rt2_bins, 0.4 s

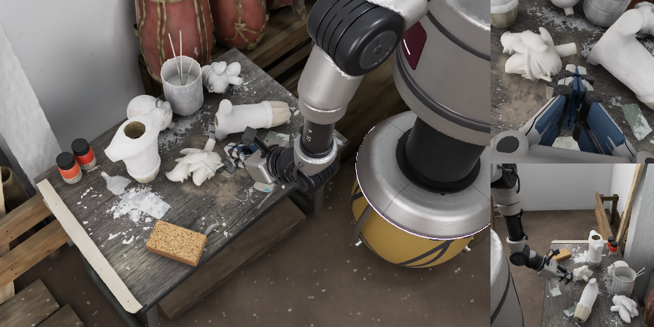R 474 85 55, 58 -51 -64, -66 -75 0, 0. Camera 418 779 1105, 3 -54 -84, -100 -5 0

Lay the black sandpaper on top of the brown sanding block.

0 134 123 109 128 128 128 255
